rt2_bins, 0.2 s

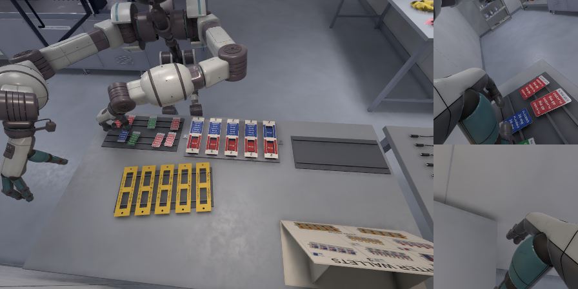R 948 -356 160, 0 0 -100, 86 -51 0, 119, tips 21 -14 152, 30 130 154, 6 130 155. L 678 -205 59, 0 0 -100, 16 99 0, 19, tips 24 -30 133, 25 -85 135, 8 -54 91. Base. Camera 1284 214 761, -57 2 -82, 8 100 -3

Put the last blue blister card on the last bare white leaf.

0 128 128 128 128 128 128 0 128 128 128 128 128 128 128 128 128 128 129 108 127 129 126 211 128 127 129 128 128 128 129 128 128 128 128 128
